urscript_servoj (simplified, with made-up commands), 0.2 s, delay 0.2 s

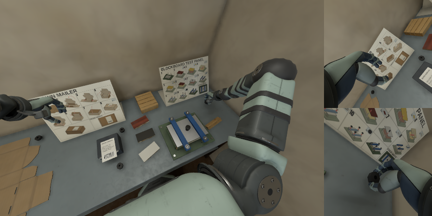R joints 128 46 -23 88 -14 4 -31, 476 -547 81, 0 0 -100, 95 -31 0, 25, tips 13 20 104, 21 59 105, 5 57 105, -8 35 48. L joints 161 47 37 118 51 -10 -34, 483 242 349, 1 0 -100, -99 17 -1, 36, tips 12 -15 104, 20 -63 105, 6 -63 105, -8 -34 55. Torso joints 820. Base. Head -23 53. Camera 122 -30 695, 56 -23 -80, -39 -92 0
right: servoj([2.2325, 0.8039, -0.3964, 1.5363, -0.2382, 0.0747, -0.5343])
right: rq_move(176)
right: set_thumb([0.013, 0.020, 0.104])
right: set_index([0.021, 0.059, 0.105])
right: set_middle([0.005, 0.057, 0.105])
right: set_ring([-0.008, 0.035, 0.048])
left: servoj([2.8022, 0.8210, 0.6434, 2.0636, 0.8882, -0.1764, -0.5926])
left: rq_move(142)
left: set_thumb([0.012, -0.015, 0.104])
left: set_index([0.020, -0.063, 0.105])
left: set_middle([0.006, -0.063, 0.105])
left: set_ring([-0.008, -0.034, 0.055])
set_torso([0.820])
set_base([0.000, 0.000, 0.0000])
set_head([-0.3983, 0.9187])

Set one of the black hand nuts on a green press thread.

right: servoj([2.3599, 0.7386, -0.5247, 1.6655, -0.5034, -0.1158, -0.9444])
right: rq_move(223)
right: set_thumb([0.016, 0.038, 0.099])
right: set_index([0.019, 0.048, 0.102])
right: set_middle([0.005, 0.049, 0.102])
right: set_ring([-0.008, 0.036, 0.047])
left: servoj([2.8009, 0.8203, 0.6434, 2.0618, 0.8875, -0.1765, -0.5935])
left: rq_move(143)
left: set_middle([0.006, -0.064, 0.105])
set_base([0.000, 0.000, -0.0002])
